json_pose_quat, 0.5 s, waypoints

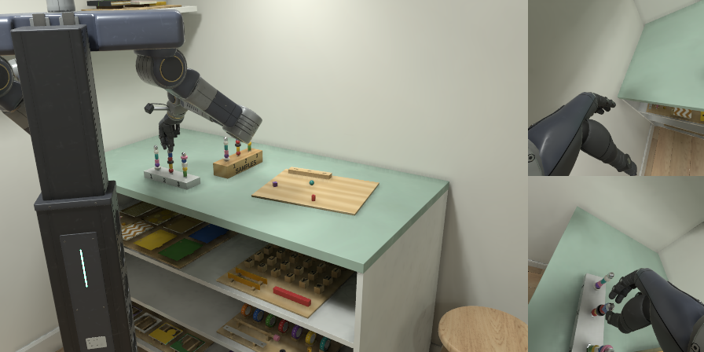R 524 -200 132, 0 0 -100, 93 37 0, 20, tips 15 29 125, 24 64 126, 6 64 126, -10 40 66, -22 39 60. L 495 182 246, 0 0 -100, -100 0 0, 96, tips 15 12 123, 21 -106 124, 4 -106 125, -13 -107 122, -28 -104 102. Base. Camera -1255 -245 683, 92 -15 -36, -17 -98 -2
{"right": {"position": [0.524, -0.200, 0.132], "rotation": [0.002, 0.562, 0.827, 0.001], "gripper": 0.020, "thumb": [0.015, 0.029, 0.125], "index": [0.024, 0.064, 0.126], "middle": [0.006, 0.064, 0.126], "ring": [-0.010, 0.040, 0.066], "little": [-0.022, 0.039, 0.060]}, "left": {"position": [0.495, 0.182, 0.246], "rotation": [0.000, 0.707, -0.707, -0.001], "gripper": 0.096, "thumb": [0.015, 0.012, 0.123], "index": [0.021, -0.106, 0.124], "middle": [0.004, -0.106, 0.125], "ring": [-0.013, -0.107, 0.122], "little": [-0.028, -0.104, 0.102]}, "base": [0.000, 0.000, 0.000]}

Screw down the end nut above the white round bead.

{"right": {"position": [0.523, -0.199, 0.148], "rotation": [0.137, 0.592, 0.794, -0.002], "gripper": 0.021, "middle": [0.006, 0.065, 0.126], "little": [-0.021, 0.039, 0.060]}}
